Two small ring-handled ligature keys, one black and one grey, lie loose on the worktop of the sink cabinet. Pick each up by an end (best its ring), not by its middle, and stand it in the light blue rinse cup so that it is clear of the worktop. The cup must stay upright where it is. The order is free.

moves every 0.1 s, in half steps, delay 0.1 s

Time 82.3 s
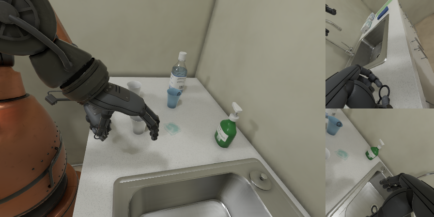C538 R489557303500600500597500523081t513490603i518589604m503590605r489590602e400482268 L462597330502600493424506564013t514481591i515448593m506463556r492466550e404489365

L527454528478488503500e493494565
L530460530476486504500m500499500r500499499
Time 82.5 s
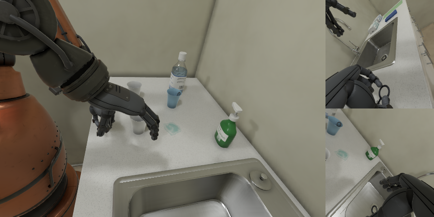C538 R489557303500600500597500523081t513490603i518589604m503590605r489590602e400482268 L464591333501599485421510560013t514481591i515448593m506463554r492465549e403487373

L530462532476486504500
L533466533476486504500
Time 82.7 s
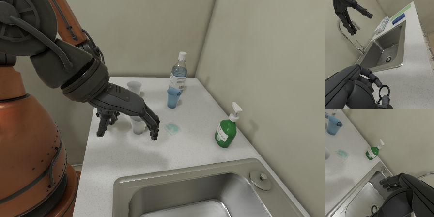C538 R489557303500600500597500523081t513490603i518589604m503590605r489590602e400482268 L468587336501597476417514555013t514481591i515448593m506463554r492465549e403487380

L535470537478486503500
L538472538478488501500
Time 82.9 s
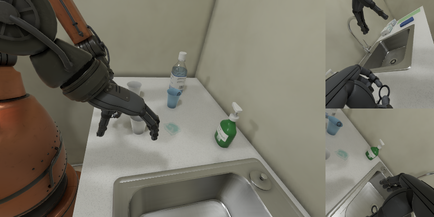C538 R489557303500600500597500523081t513490603i518589604m503590605r489590602e400482268 L472582340501594466414518547014t514481591i515448593m506462554r492464548e403488386

L538474538476488502500
L538476540478486501500
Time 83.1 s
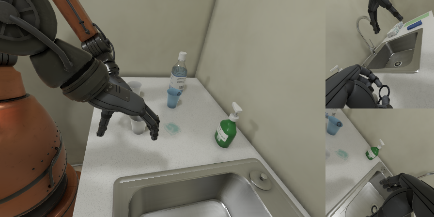C538 R489557303500600500597500523081t513490603i518589604m503590605r489590602e400482268 L477579344502591458412522542014t514481591i515448593m506462554r492464548e404489389

L541476544478486503500
L544478545478486503500
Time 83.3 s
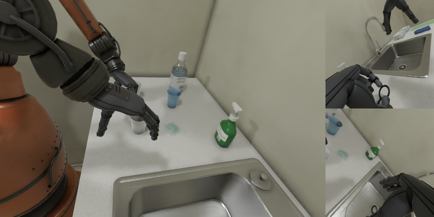C538 R489557303500600500597500523081t513490603i518589604m503590605r489590602e400482268 L480577347504588452410523537014t514481591i515448593m506462554r492464548e404489390

L546480545478486503500
L546482547478488501500
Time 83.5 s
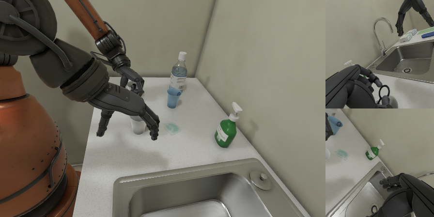C538 R489557303500600500597500523081t513490603i518589604m503590605r489590602e400482268 L485575352505584446408525530014t514481591i515448593m506462554r492464548e406491392

L548484546478488501500
L548486548480486503500
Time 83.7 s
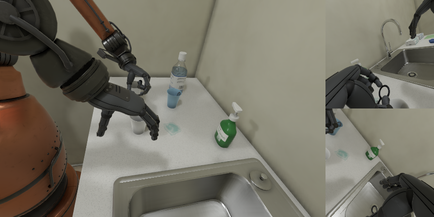C538 R489557303500600500597500523081t513490603i518589604m503590605r489590602e400482268 L490572357507579439406526523014t514481591i515448593m506462554r492464548e408493394

L549486550480486503500
L551486552480488501500
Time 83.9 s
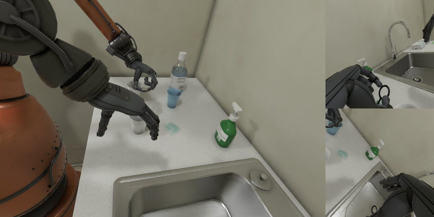C538 R489557303500600500597500523081t513490603i518589604m503590605r489590602e400482268 L495571362509574433405527517014t514481591i515448593m506462554r492464548e410495396

L553488551480488501500
L553492551482488502500
